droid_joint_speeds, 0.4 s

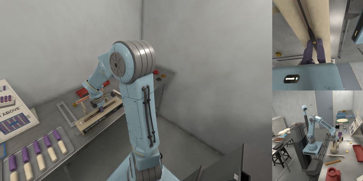R joints 35 13 35 122 -25 55 -99, 439 -34 67, 0 0 -100, -100 0 0, 13. Torso joints 401. Base. Camera -2 121 551, 53 -58 -62, -74 -68 0

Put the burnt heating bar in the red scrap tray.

[0.01, -0.01, 0.00, -0.01, 0.01, 0.03, -0.02, 1.00, 0.000, 0.000, 0.000, 0.000]
